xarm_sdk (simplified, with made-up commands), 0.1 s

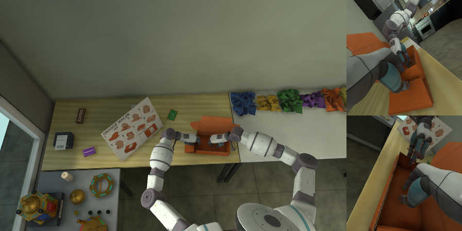R 701 -77 822, -1 1 -100, 45 89 0, 8, tips 22 38 152, 24 79 153, 9 54 88. L 734 66 859, -2 -40 -92, 12 91 -40, 17, tips 21 -31 153, 23 -84 155, 9 -54 93. Base. Camera 88 345 2578, 47 -9 -88, -20 -98 -1
right.set_servo_cartesian([700.8, -76.8, 822.1, 179.9, -0.6, 153.3])
right.set_gripper_position(57)
right.move_thumb(21.9, 38.1, 151.8)
right.move_index(23.5, 78.7, 153.1)
right.move_middle(9.1, 54.2, 88.2)
left.set_servo_cartesian([734.4, 66.2, 858.9, -156.4, 1.8, 173.0])
left.set_gripper_position(123)
left.move_thumb(21.0, -31.4, 153.3)
left.move_index(22.7, -83.8, 154.7)
left.move_middle(8.7, -54.4, 93.1)
base.move(0.0, 0.0, 0.0)

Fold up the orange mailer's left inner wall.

right.set_servo_cartesian([698.7, -78.2, 804.9, 180.2, -0.8, 153.5])
right.set_gripper_position(89)
right.move_thumb(21.9, 35.6, 152.9)
right.move_index(23.1, 81.9, 154.0)
right.move_middle(9.0, 54.2, 87.7)
left.set_servo_cartesian([737.6, 68.8, 861.9, -156.3, 1.6, 173.0])
left.set_gripper_position(144)
left.move_thumb(22.0, -28.4, 153.3)
left.move_index(22.7, -86.8, 154.7)
left.move_middle(8.6, -54.4, 92.3)
